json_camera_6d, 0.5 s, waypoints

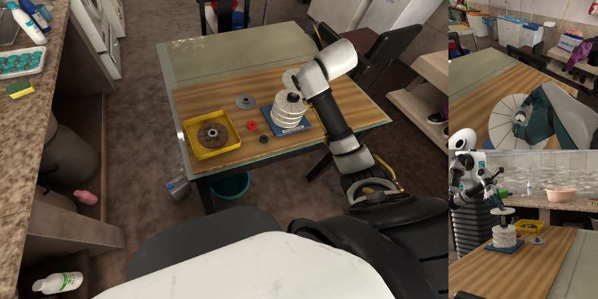R 274 -254 657, -31 11 95, 79 -52 32, 20, tips 15 22 124, 14 69 125, 7 45 63, -10 43 56, -22 42 51. Base. Camera 670, 1 -51 -86
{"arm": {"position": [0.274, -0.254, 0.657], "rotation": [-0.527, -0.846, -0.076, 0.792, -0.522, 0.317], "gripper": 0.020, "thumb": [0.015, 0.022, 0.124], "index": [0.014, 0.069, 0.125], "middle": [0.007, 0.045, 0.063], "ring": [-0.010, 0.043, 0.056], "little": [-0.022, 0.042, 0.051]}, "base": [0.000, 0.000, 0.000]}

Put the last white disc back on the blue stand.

{"arm": {"position": [0.272, -0.242, 0.677], "rotation": [-0.527, -0.846, -0.077, 0.791, -0.522, 0.318], "gripper": 0.004, "thumb": [0.016, 0.035, 0.122], "index": [0.017, 0.056, 0.122], "middle": [0.007, 0.045, 0.063], "ring": [-0.010, 0.042, 0.056], "little": [-0.021, 0.042, 0.051]}, "base": [0.000, 0.000, 0.000]}
